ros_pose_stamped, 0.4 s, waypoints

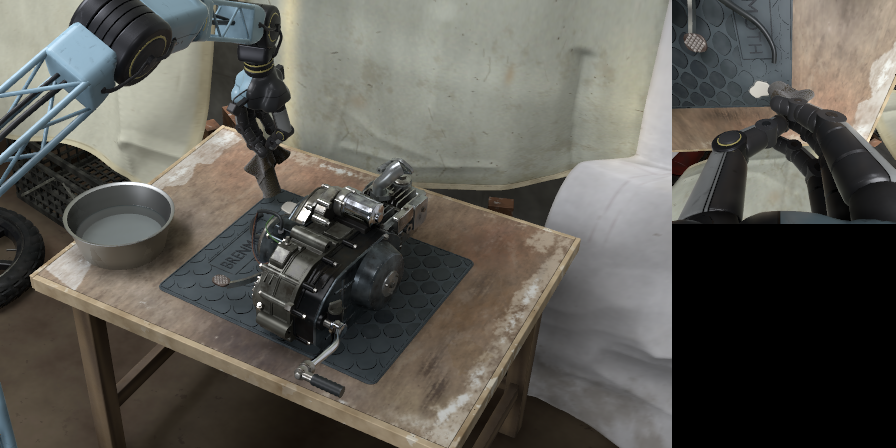R 656 -687 714, 8 -9 -99, 79 62 1, 0, tips 0 -8 174, 30 -9 173, 0 14 181, -30 -8 173. Camera -1078 -326 1810, 77 -23 -59, -27 -96 2
pose: {position: {x: 0.6564, y: -0.6869, z: 0.7141}, orientation: {x: 0.438, y: 0.897, z: -0.024, w: 0.055}}
gripper: {position: 0.0000}
thumb: {thumb_x: 0.0000, thumb_y: -0.0075, thumb_z: 0.1736}
index: {index_x: 0.0303, index_y: -0.0088, index_z: 0.1729}
middle: {middle_x: 0.0000, middle_y: 0.0142, middle_z: 0.1812}
ring: {ring_x: -0.0303, ring_y: -0.0076, ring_z: 0.1729}

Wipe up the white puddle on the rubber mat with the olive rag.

pose: {position: {x: 0.6379, y: -0.7077, z: 0.6346}, orientation: {x: 0.437, y: 0.897, z: -0.025, w: 0.059}}
thumb: {thumb_x: 0.0000, thumb_y: 0.0100, thumb_z: 0.1637}
index: {index_x: 0.0303, index_y: -0.0090, index_z: 0.1728}
middle: {middle_x: 0.0000, middle_y: -0.0081, middle_z: 0.1722}
ring: {ring_x: -0.0303, ring_y: -0.0086, ring_z: 0.1723}
